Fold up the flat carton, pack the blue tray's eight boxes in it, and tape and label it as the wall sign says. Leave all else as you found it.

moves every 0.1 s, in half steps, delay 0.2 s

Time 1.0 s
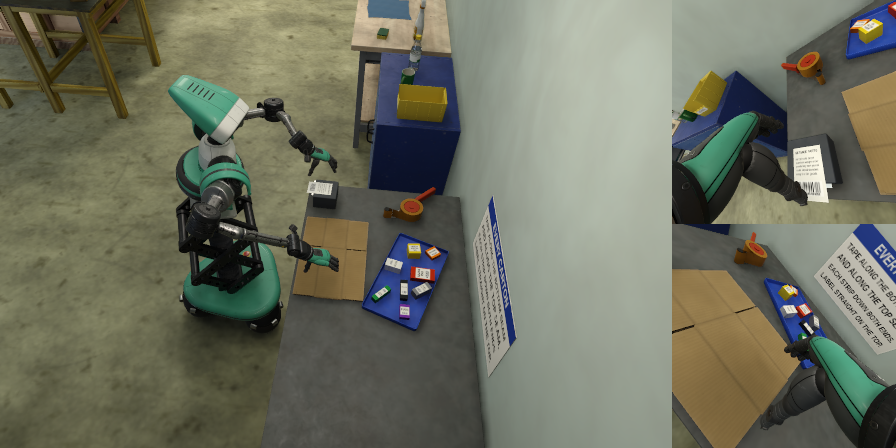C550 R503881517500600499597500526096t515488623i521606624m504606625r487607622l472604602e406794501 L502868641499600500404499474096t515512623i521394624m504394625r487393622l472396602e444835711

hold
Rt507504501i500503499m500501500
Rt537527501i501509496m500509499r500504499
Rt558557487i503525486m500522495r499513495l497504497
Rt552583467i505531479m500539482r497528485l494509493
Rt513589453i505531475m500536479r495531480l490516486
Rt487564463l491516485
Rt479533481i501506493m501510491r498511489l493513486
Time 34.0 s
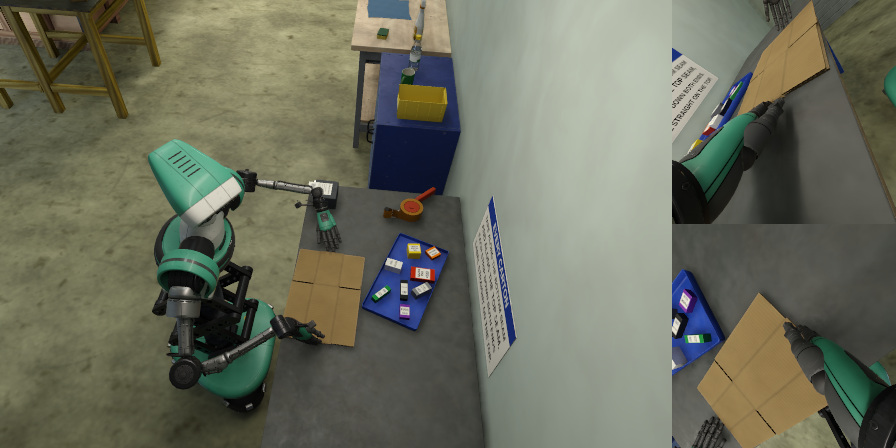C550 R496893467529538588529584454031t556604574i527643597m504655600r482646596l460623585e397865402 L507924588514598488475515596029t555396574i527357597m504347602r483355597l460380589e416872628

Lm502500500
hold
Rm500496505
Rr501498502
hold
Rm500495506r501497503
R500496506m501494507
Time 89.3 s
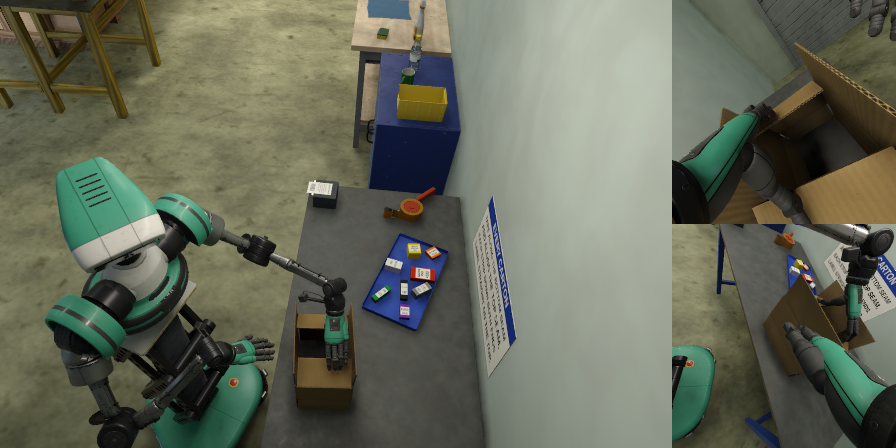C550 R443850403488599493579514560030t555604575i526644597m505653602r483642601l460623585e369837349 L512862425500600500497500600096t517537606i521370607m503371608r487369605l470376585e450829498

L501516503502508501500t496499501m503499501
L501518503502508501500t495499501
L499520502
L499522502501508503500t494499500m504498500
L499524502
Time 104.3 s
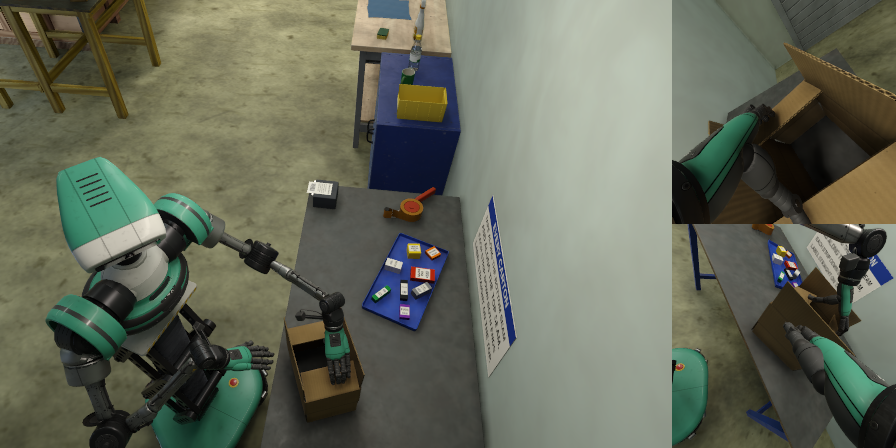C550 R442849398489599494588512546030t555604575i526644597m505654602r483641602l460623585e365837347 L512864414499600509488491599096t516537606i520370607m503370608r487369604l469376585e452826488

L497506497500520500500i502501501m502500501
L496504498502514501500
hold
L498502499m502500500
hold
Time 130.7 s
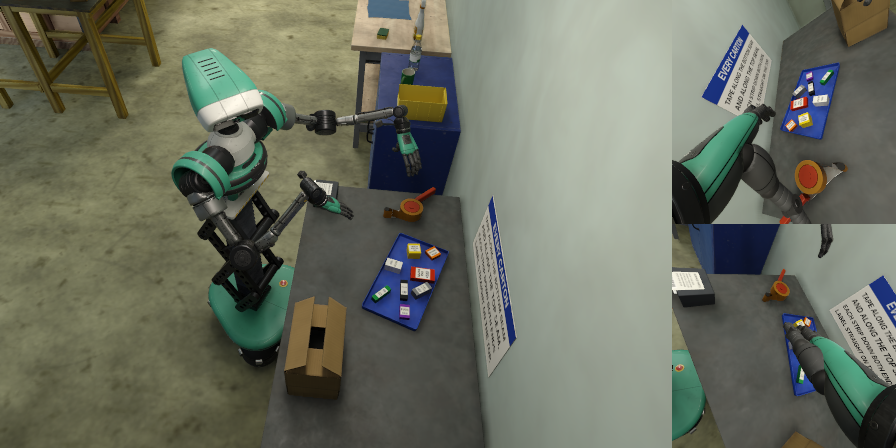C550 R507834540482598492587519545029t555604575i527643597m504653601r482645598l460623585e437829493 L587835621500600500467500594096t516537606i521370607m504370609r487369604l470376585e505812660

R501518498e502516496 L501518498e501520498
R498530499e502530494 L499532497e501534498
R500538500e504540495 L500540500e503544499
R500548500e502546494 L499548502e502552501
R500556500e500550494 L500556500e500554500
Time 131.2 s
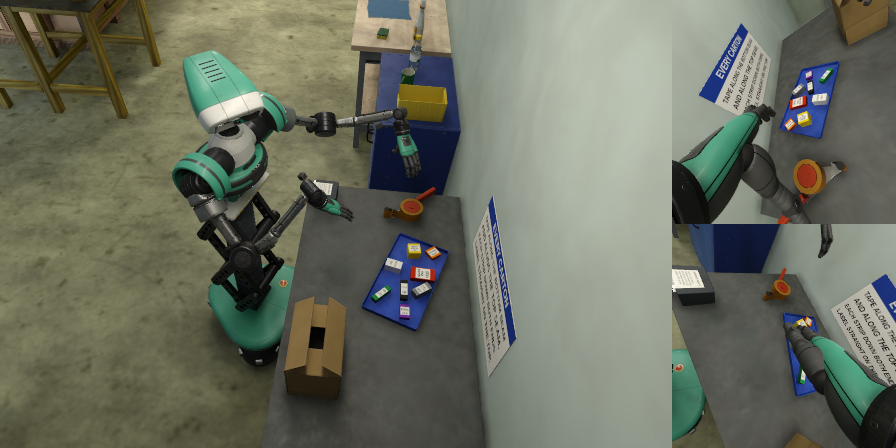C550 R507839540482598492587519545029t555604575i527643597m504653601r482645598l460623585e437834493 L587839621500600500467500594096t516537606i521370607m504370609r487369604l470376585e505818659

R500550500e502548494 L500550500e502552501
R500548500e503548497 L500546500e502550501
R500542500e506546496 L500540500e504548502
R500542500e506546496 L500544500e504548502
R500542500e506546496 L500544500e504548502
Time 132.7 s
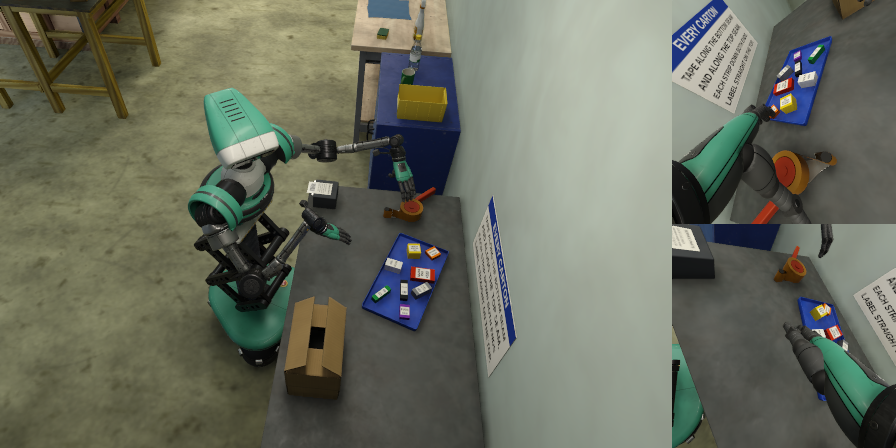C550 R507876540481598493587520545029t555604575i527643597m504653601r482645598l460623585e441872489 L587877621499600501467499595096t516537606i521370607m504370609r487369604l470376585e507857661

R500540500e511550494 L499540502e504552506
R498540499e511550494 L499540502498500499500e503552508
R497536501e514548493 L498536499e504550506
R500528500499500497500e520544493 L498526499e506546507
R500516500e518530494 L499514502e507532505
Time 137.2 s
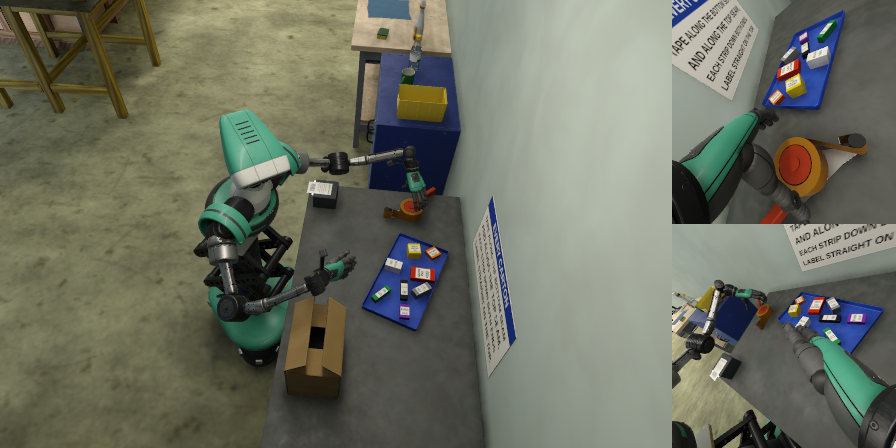C550 R510845503473537589594531516029t555604575i527643597m504653601r482645598l460623585e427864460 L604890622500600500468500595096t515527614i521379615m504379616r488378612l472382592e521864652

R503460458533518514500
R502460460532518516500
R500464459534518517500e478498495
R500468459535518515500e474498494
R500472459533518514500e474502496
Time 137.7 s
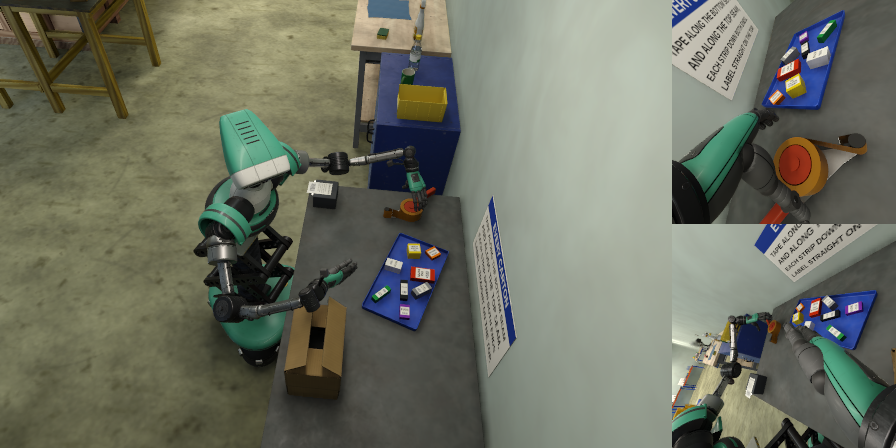C550 R511833493484506599591539512029t555604575i527643597m504653601r482645598l460623585e423864459 L605890622500600500468500595096t515527614i521379615m504379616r488378612l472382592e521864652

R501472461533518514500
R501472461533518514500
R499472461534518517500
R499472461534518517500
R498472462533518514500
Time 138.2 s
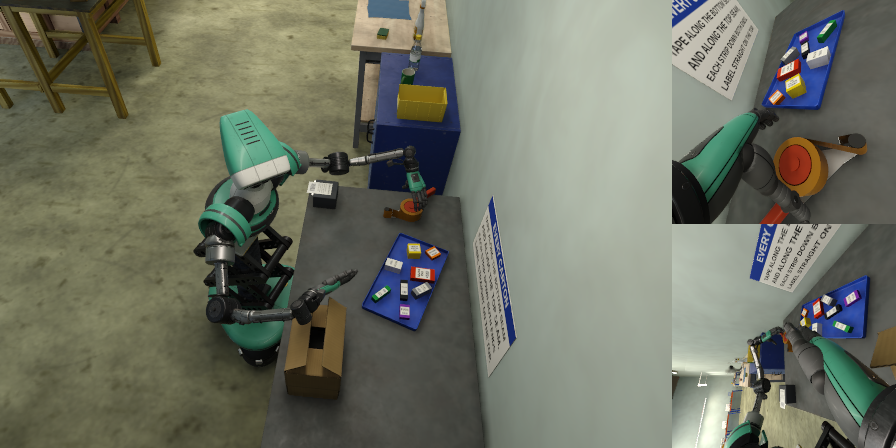C550 R511826483499478598588547511029t555604575i527643597m504653601r482645598l460623585e417864458 L605890622500600500468500595096t515527614i521379615m504379616r488378612l472382592e521864652

R499474465533516514500
R499474467531516513500e482512506
R501478472526514511500e489514506
R500484480517510507500e492508503
R499492491509504504500
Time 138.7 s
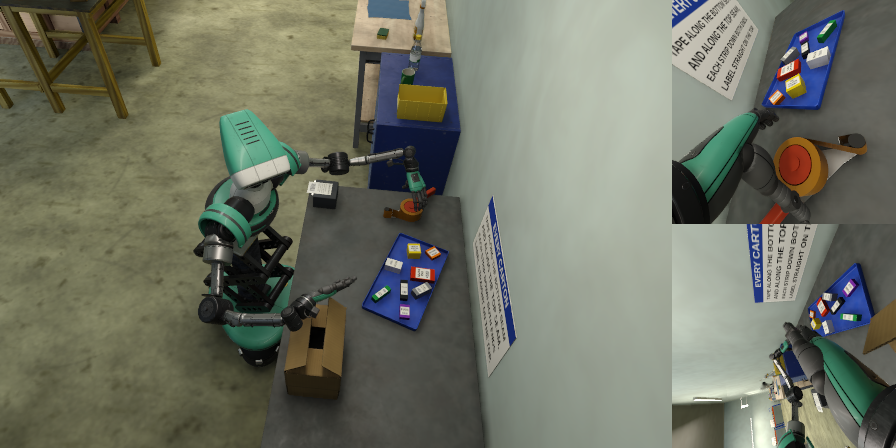C550 R512818474518453586583554512029t555604575i527643597m504653601r482645598l460623585e411866459 L605890622500600500468500595096t515527614i521379615m504379616r488378612l472382592e521864652

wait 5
R498498499
hold
hold
hold
L503512503
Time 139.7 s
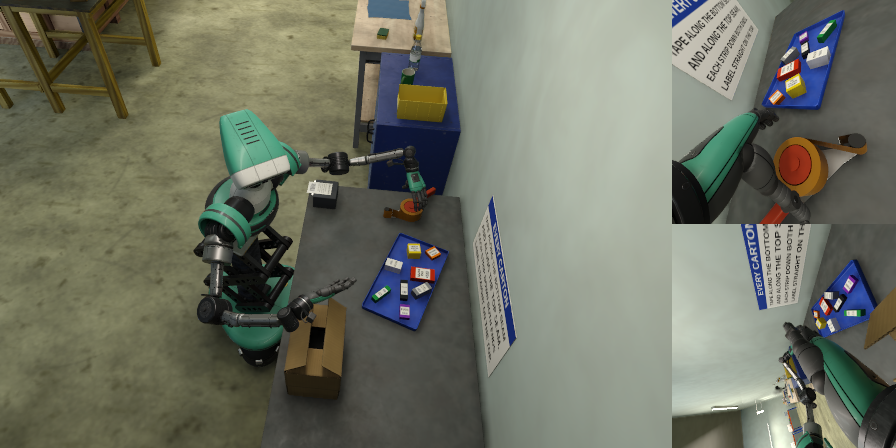C550 R512816472522448583582556513029t555604575i527643597m504653601r482645598l460623585e410866459 L604890622500600500468500595096t515527614i521379615m504379616r488378612l472382592e521864652

L506526507
L508544508
L508554508
L504558506
L503550503
L500538500
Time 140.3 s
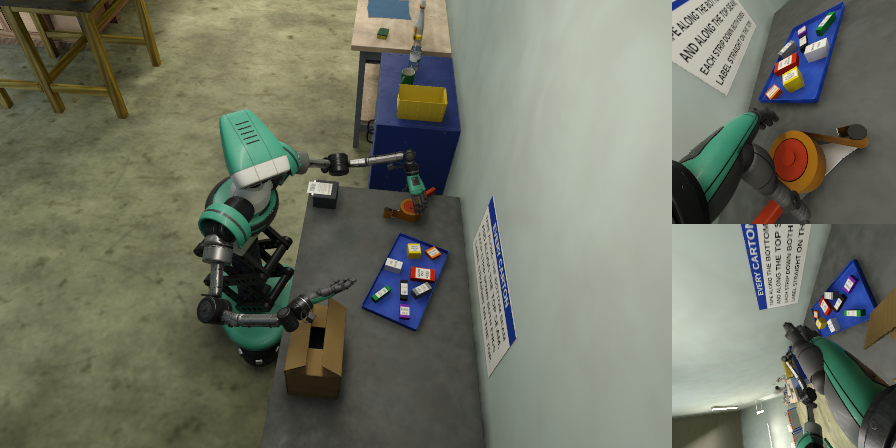C550 R512816472522448583582556513029t555604575i527643597m504653601r482645598l460623585e410866459 L606901624500600500468500595096t515527614i521379615m504379616r488378612l472382592e520866650

L500526500
L500512500
hold
hold
hold
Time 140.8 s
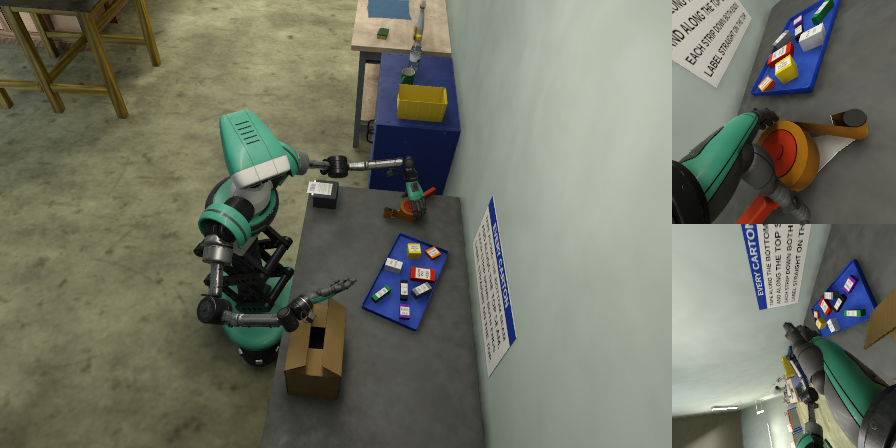C550 R512816472522448583582556513029t555604575i527643597m504653601r482645598l460623585e410866459 L606906624500600500468500595096t515527614i521379615m504379616r488378612l472382592e520867650

hold
L498500499
L498498499
L498498499
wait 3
Lt500499501i500505503m500504503r500504503l500504503
hold
Lt500499501i500505503m500504503r500504503l500504503
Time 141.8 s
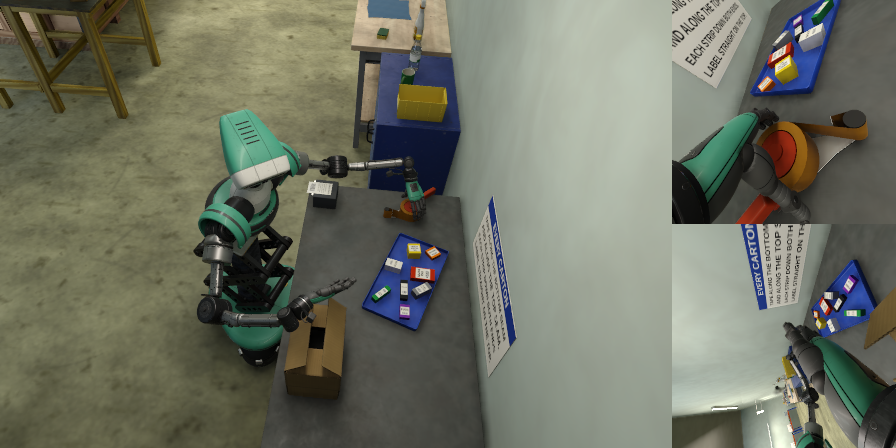C550 R512816472522448583582556513029t555604575i527643597m504653601r482645598l460623585e410866459 L606906624500600500468500595096t515527614i521380615m504379616r488378612l472382592e520868650

Lt500498501i500503502m500504503r500504503l500502503
Lt500497502i500503502m500504503r500504503l500504504
Lt500496502i500503502m500504503r500504503l500505504
Lt500496503i500503503m500505503r500505503l500505504
Lt500496503i500503503m500505503r500505503l500504503
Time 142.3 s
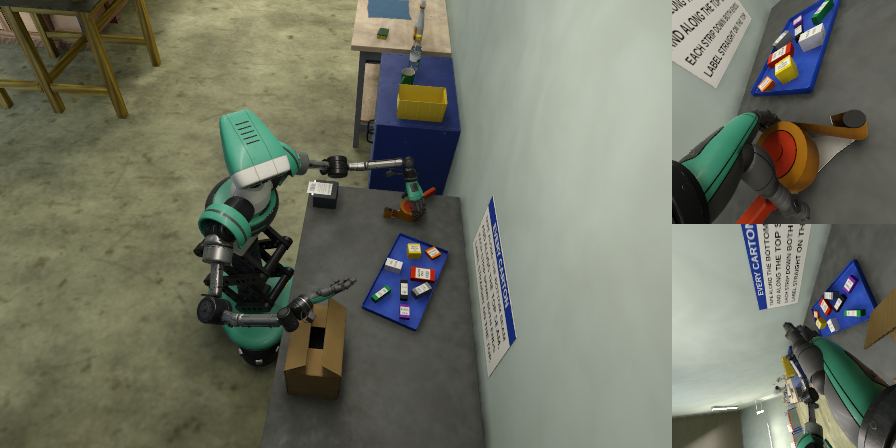C550 R512816472522448583582556513029t555604575i527643597m504653601r482645598l460623585e410866459 L606906624500600500468500595096t515524616i521386619m504386621r488385617l472388597e520868650

Lt500496503i500501501m500505503r500505503l500505503
Lt500496502i500500499m500505502r500505502l500506504
Lt500493503m500506501r500505501
Lt500494503i500499499m500501500r500505501l500502501
Lr500506500l501502501
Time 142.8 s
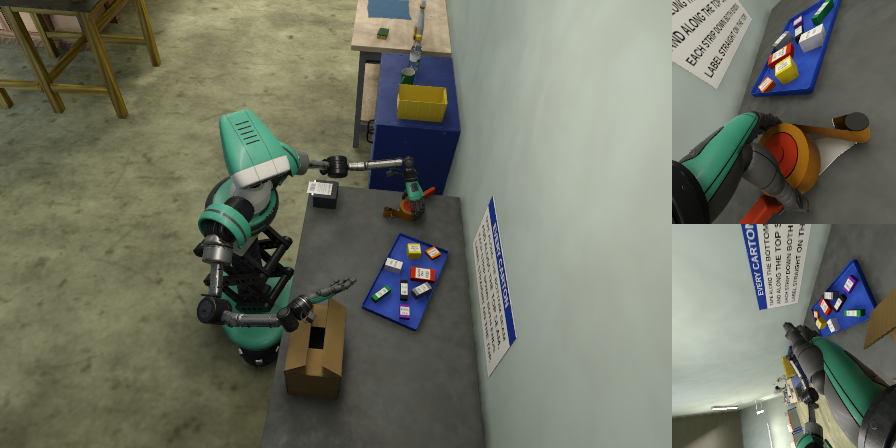C550 R512816472522448583582556513029t555604575i527643597m504653601r482645598l460623585e410866459 L606906624500600500468500595096t515518620i521388621m504392625r488393621l472396603e520868650

Lt500499500r500500501l500499499
Lt500483503i500509503m500505501r500499500
Lt501466504i500517505m500511502
Lt501454501i499523505m500515501r500506501
R500500500 Lm500518501r500509502
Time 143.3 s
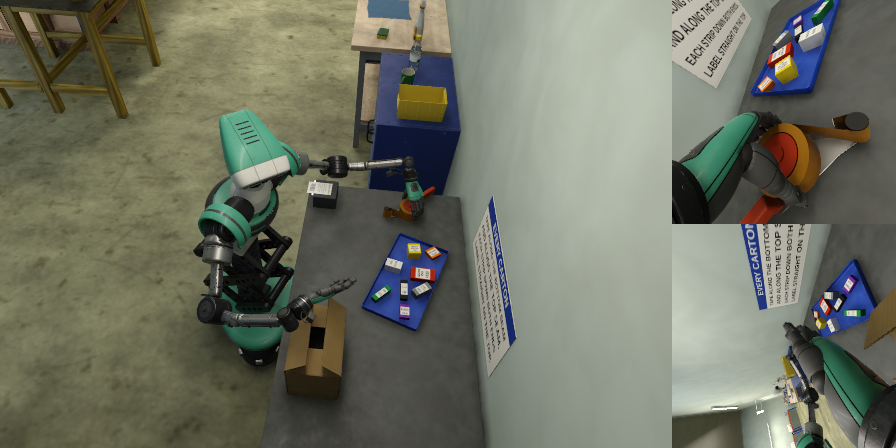C550 R512816472522448583582556513029t555604575i527643597m504653601r482645598l460623585e410866459 L606906624500600500468500595096t515510623i521391622m504393625r488395622l472400605e520868650

Lt501452501i499526507m500525501r500510502l500499500
Lt500453501l500501501
hold
Li500528506m501522500r502507501
hold
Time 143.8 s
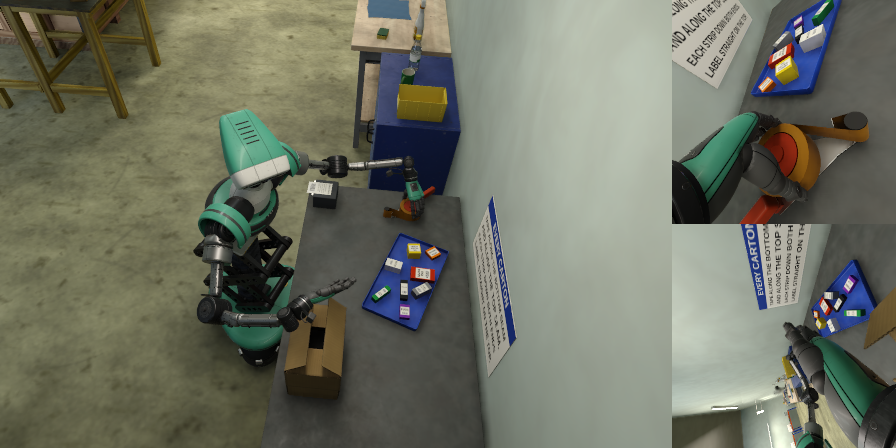C550 R512816472522448583582556513029t555604575i527643597m504653601r482645598l460623585e410866459 L606906624500600499468501595096t516511623i520392623m504394625r487397622l473402606e520868650

hold
Lt499449501i500527506r501506501
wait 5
L501504498503500499500
Lt498449501r502506501
hold
hold
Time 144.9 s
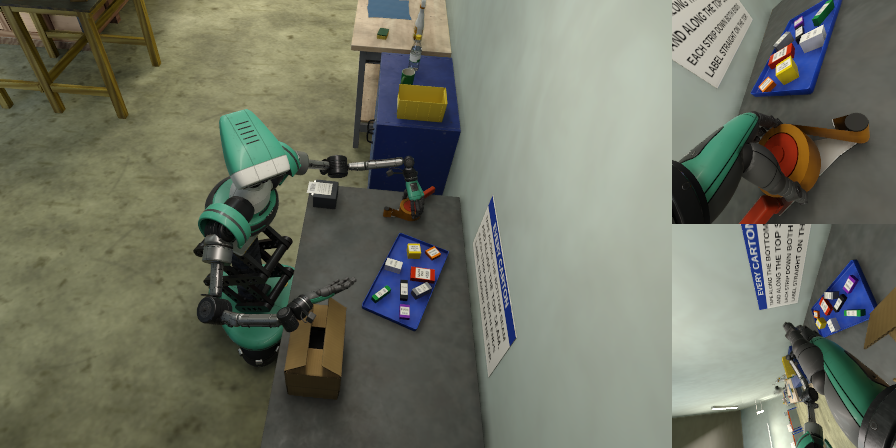C550 R512816472522448583582556513029t555604575i527643597m504653601r482645598l460623585e410866459 L606906624499600499467500595096t515511623i521392623m504394625r487396622l473402606e520867650

L500498500
L498490499
L490474498
L477460499i499526505
L455454499
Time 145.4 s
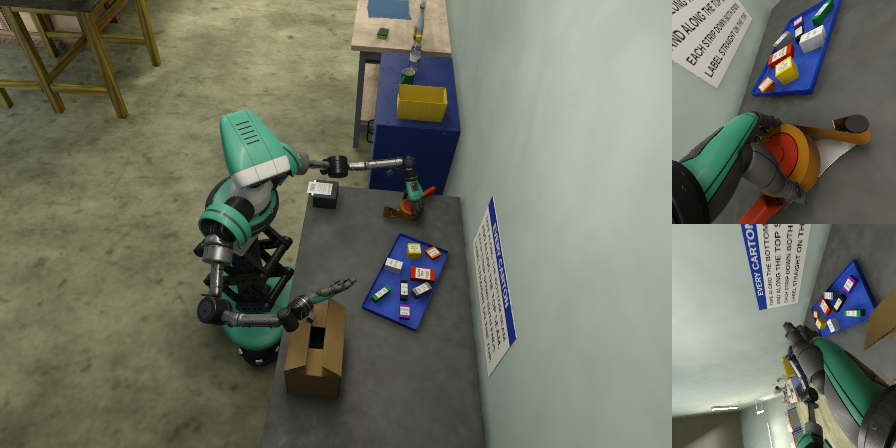C550 R512816472522448583582556513029t555604575i527643597m504653601r482645598l460623585e410866459 L605904624499600500468500595096t514511623i522392623m504394625r488396622l473402606e520868651

L439454496
L441464495
L458476496t501449501i498523505r501508501
L479488498
L492494499
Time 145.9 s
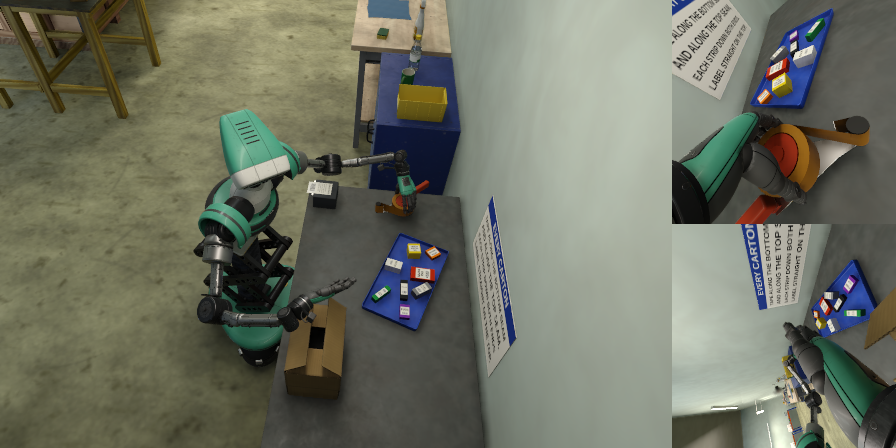C550 R512816472522449583582556513029t555604575i527643597m504653601r482645598l460623585e410866459 L593895623500600500468500595096t514511623i522393624m504394625r488396622l473402606e512874660

hold
hold
R497498501
R497492501 L500488500
R496480500e506494507 L500476500t501450501i498524505l499500500e497480501
R496468500e510484513 L498464499499500497500e496464500
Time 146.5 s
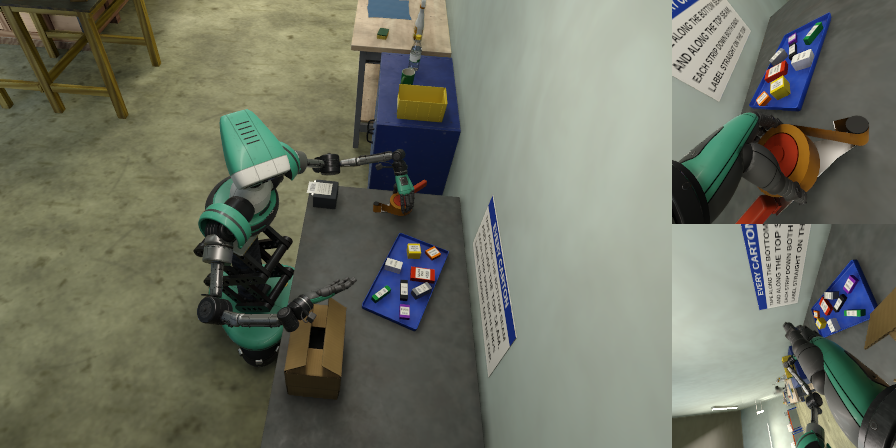C550 R512815472522449583582556513029t555604575i527643597m504653601r482645598l460623585e410866459 L592894623499600500468500595096t515511623i521393623m504394625r487396622l473402606e511874660

R495456502e511470515 L497452501e492450499
R495452502e511464515 L496450500e495446496
R496444500e512460512 L498442499e498442495
R498446499e512458512 L498444499e499446493
R500454500498500499500e509458510 L500450500e497448492
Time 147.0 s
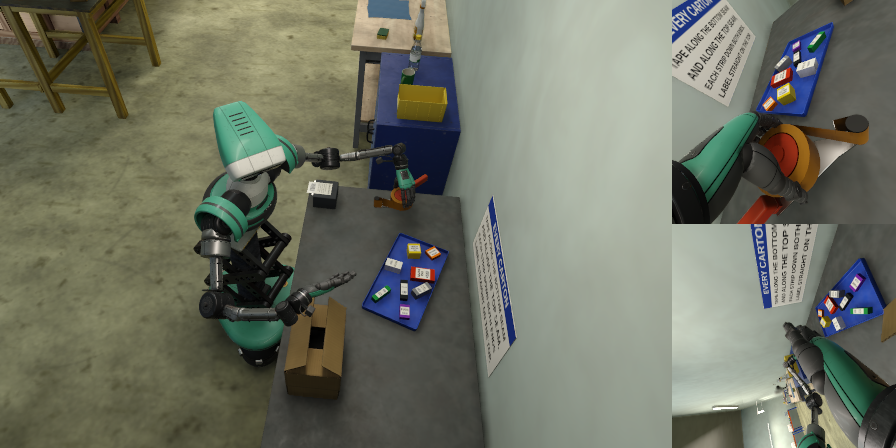C550 R511804472522448583582556513029t555604575i527643597m504653601r482645598l460623585e413859462 L592883623500600499468501595096t515511623i521393623m504394625r487396622l472403606e510862660

R500458500e506458511 L500454500t499450501i498523505r502509502l501499500e496448494
R500456500e504458510 L498454499e496448494
R498458499e504458510 L498454499501500498500e495450496
R498458499e504458510 L498454499t498451501r502508502l500502501e496450494
R500460500e502458510 L500456500e496448494
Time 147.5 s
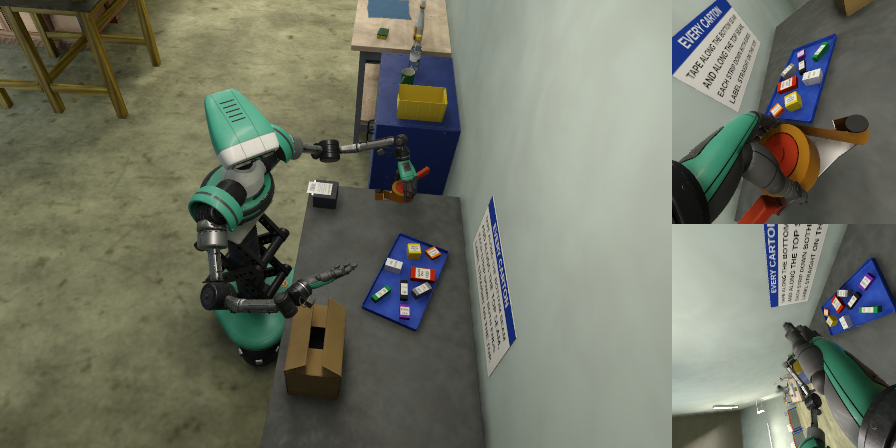C550 R511792472521449583582555513029t555604575i527643597m504653601r482645598l460623585e415848464 L592871623501600499468501595096t515511623i521393623m504394625r487396622l473402606e510849658

R500456500e504456510 L498454499e498448495
R500456500e505456509 L498454499i499522505r502507501l501500500e498448495
R498458499e502458510 L498454499e498448495
R498456499e503456508 L498452499e499446493
R498454499e503456508 L498452499e498446495
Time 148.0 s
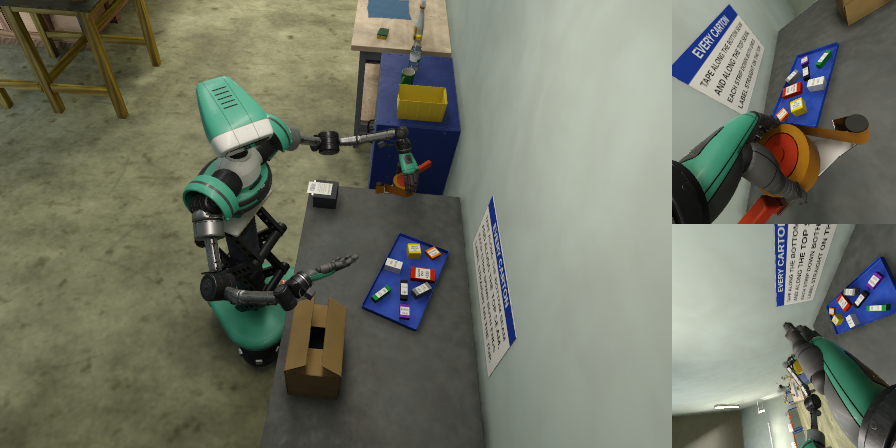C550 R512781472521449583582556513029t555604575i527643597m504653601r482645598l460623585e417837467 L592860623501600499468501595096t515511623i521393623m504394625r487396622l473403606e509836657

R500456500e505456509 L500454500e498448495
R501460498e505458509 L499456502e498448495
R501456498e505456509 L500454500502500501500e499448493
R500456500502500501500e505458509 L498454499e500448494
R500456500e505460509 L498454499e499450493
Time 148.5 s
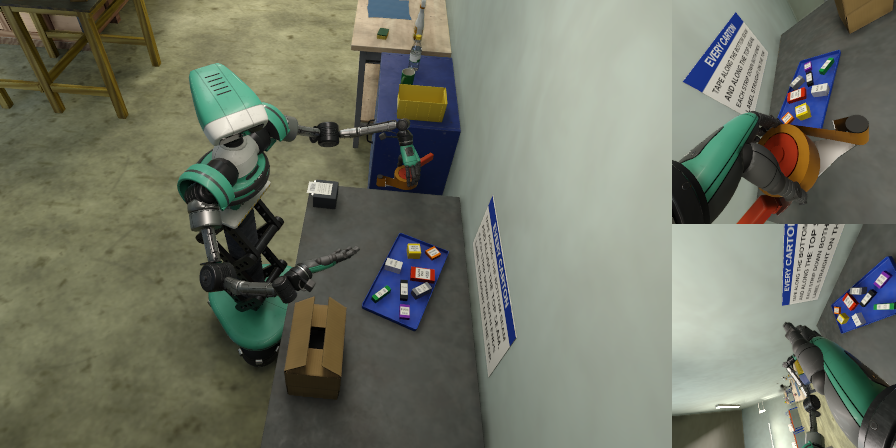C550 R512771472521449583582556513029t555604575i527643597m504653601r482645598l460623585e418825469 L593850623500600500468500595096t515511623i521393623m504394625r487396622l473403606e508822655

R498460499e505460509 L498458499e498452495
R498468499e502464510 L498466499e498454495
R500482500e504476510 L498478499e497470497
Re506492507 Li498521505m501522500r502508502l500501501
hold
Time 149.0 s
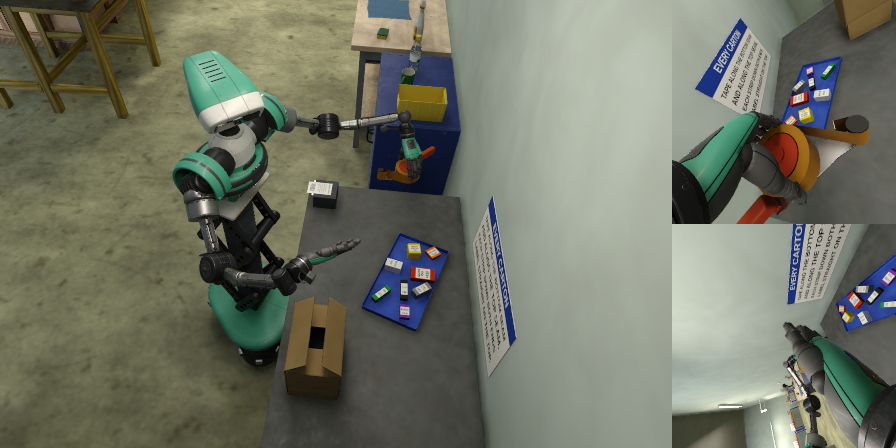C550 R512762472522448583582556513029t555604575i527643597m504653601r482645598l460623585e419815471 L592841623500600500468500595096t515511623i521393623m504394625r487396622l473403606e508811654

hold
Ll500503501
hold
hold
L490492492499504497500t498452502l501500500
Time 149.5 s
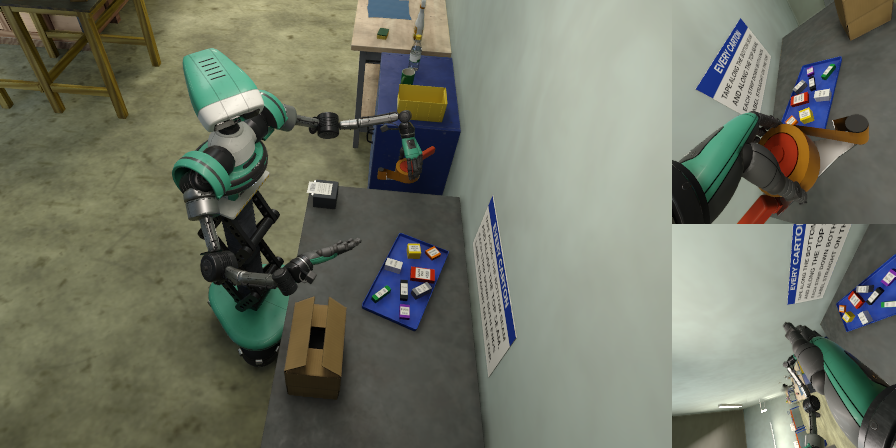C550 R512762472522448583582556513029t555604575i527643597m504653601r482645598l460623585e420816471 L592841622500600500468500595096t515511623i521392623m504394625r488396623l472404606e508811654

R498496499 L481490479498508495500
L464486457495518491500
L447482439493526486500
L436480425492532484500t498452502i498521505l500502501
L431480421492532484500
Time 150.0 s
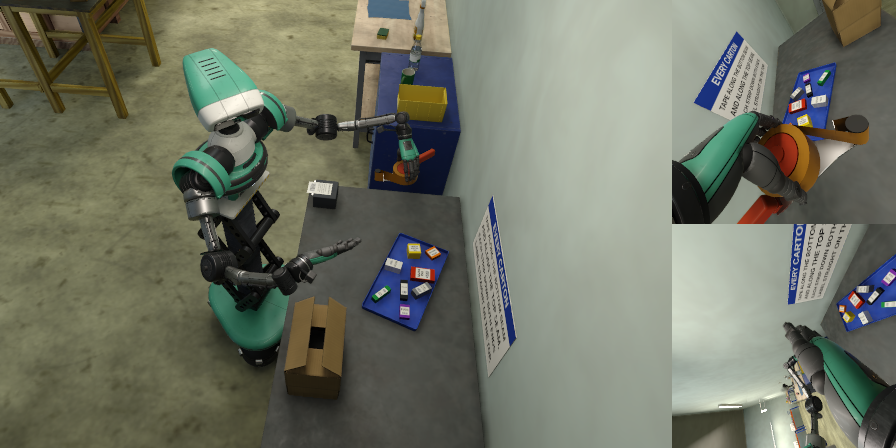C550 R512762472522448583582556513029t555604575i527643597m504653601r482645598l460623585e420816471 L586840615506600497479504598096t515511623i521392623m504394625r488396623l473403606e504817655

L430480419492534484500
L430480419490534483500l501503501
L431480417490534483500
L431480417490534483500
L431480417490536483500m501523500l501500500
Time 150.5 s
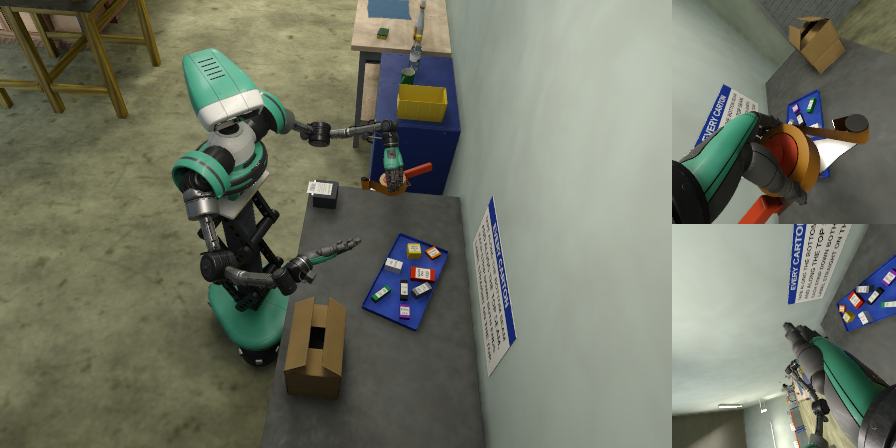C550 R512762472522448583582556513029t555604575i527643597m504653601r482645598l460623585e420816471 L569836593518597486509513599096t515511623i521392623m504394625r488396623l472404607e498826654

L430480419490536483500
L432482419492534484500
L432482419492534484500l500503501
L432482419490534483500
L432480419490534483500
